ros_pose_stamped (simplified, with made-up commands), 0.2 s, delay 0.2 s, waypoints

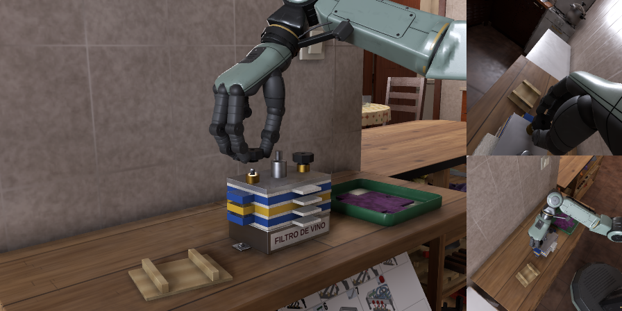R 442 444 156, 0 0 -100, -30 95 0, 26, tips 19 34 148, 31 78 150, 8 78 150, -14 52 68. Camera -241 657 286, 95 -25 -19, -26 -96 -3
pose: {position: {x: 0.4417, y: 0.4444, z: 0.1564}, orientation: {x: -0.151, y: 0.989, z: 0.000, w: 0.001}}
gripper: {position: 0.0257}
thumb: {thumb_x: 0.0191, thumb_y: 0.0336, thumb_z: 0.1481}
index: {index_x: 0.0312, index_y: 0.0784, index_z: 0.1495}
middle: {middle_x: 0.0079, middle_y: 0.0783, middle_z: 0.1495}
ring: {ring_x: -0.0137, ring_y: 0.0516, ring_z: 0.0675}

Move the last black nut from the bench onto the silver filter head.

pose: {position: {x: 0.4422, y: 0.4443, z: 0.1412}, orientation: {x: -0.137, y: 0.991, z: 0.000, w: 0.001}}
gripper: {position: 0.0100}
thumb: {thumb_x: 0.0208, thumb_y: 0.0518, thumb_z: 0.1430}
index: {index_x: 0.0293, index_y: 0.0683, index_z: 0.1464}
middle: {middle_x: 0.0079, middle_y: 0.0702, middle_z: 0.1465}
ring: {ring_x: -0.0137, ring_y: 0.0517, ring_z: 0.0676}
